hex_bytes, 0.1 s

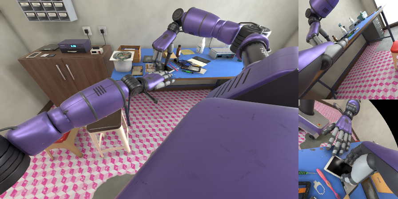R 115 400 867, 0 100 7, -77 4 -63, 59, tips 24 37 218, 42 119 219, 11 124 220, -18 75 98, -39 74 89. L 80 522 627, 23 92 32, -50 39 -77, 51, tips 97 -182 130, 46 -250 171, 7 -268 178, -31 -254 171, -70 -215 149. Camera 1120, 1 68 74, 100 -1 0

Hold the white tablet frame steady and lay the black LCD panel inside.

800800800800800800BCA8008008008008008008008008008008008008027F480F800800800800800800B52800800800800800800800800800800800800800800800
